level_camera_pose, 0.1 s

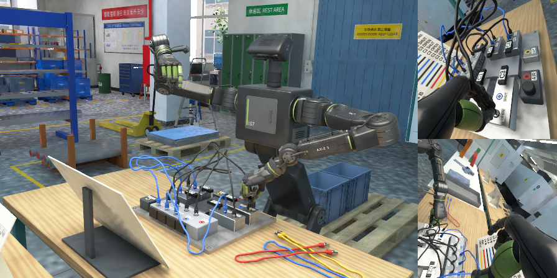R -120 139 1439, 11 97 -23, 39 -26 -88, 49, tips 15 3 124, 15 90 125, 6 44 74, -10 40 66, -21 39 59. L 167 512 1273, -5 99 11, 98 7 -18, 0, tips 15 -44 122, 24 -54 124, 6 -53 123, -10 -40 63, -21 -39 57. Base. Camera 612, 1 23 97, 100 -3 0
R470535610511597477539474412049t500500500i500500500m500500500r500500500l500500500 L542628568495599511598507482000t500500500i500500500m500500500r500500500l500500500 B500500500

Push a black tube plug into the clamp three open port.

L542630568495599511598507482000t501493497i499504498m500503499r500500497l501499498
